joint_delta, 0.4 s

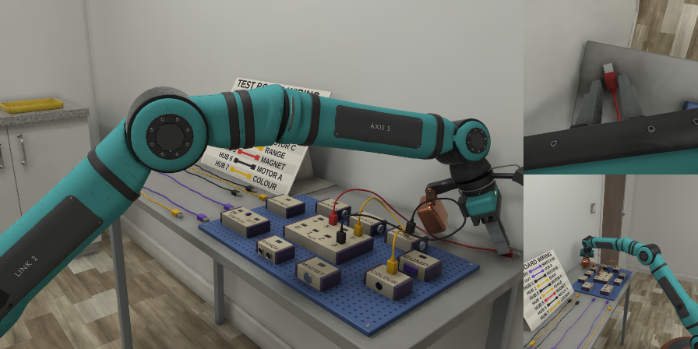R joints 53 43 57 -18 57 -130, 665 -892 783, 3 -46 -89, -99 9 -8, 22. Camera -285 -760 1199, 88 35 -31, 37 -93 0

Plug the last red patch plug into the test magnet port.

R501499509506489502478
